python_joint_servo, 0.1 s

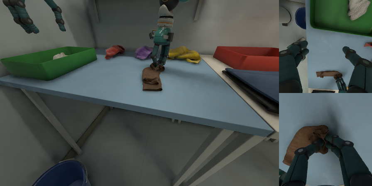R joints 105 66 -95 80 -76 68 -75, 577 -272 25, -2 7 -100, 32 -94 -7, 0, tips 0 -11 146, 12 6 147, -12 6 148. L joints 112 40 -66 56 -92 99 11, 640 125 176, 1 0 -100, 87 -50 0, 90, tips 0 54 145, 12 -53 147, -12 -53 147. Torso joints 410. Base. Head -20 35. Camera 182 -30 175, 77 -28 -58, -34 -94 0
right.servo_j([1.838, 1.145, -1.654, 1.404, -1.321, 1.192, -1.304])
right.gripper.move(0.000)
right.move_thumb(0.000, -0.011, 0.146)
right.move_index(0.012, 0.006, 0.147)
right.move_middle(-0.012, 0.006, 0.148)
left.servo_j([1.952, 0.696, -1.153, 0.972, -1.603, 1.729, 0.184])
left.gripper.move(0.090)
left.move_thumb(0.000, 0.054, 0.145)
left.move_index(0.012, -0.053, 0.147)
left.move_middle(-0.012, -0.053, 0.147)
torso.move(0.410)
base.move(0.000, 0.000, 0.000)
head.move(-0.349, 0.619)

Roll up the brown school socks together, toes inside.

right.servo_j([1.874, 1.138, -1.679, 1.451, -1.388, 1.208, -1.245])
right.move_thumb(0.000, -0.002, 0.143)
right.move_index(0.012, -0.001, 0.144)
right.move_middle(-0.012, -0.003, 0.145)
